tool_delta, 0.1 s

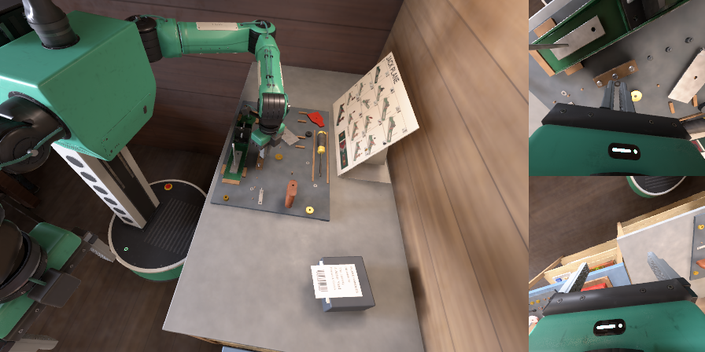R -253 401 73, 0 100 0, 31 0 95, 110. L 31 658 584, -6 100 2, 70 2 71, 10. Base. Camera 716, 3 81 59, 100 -4 0

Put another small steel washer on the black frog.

R500500500 L513500495500504540495 B500500500
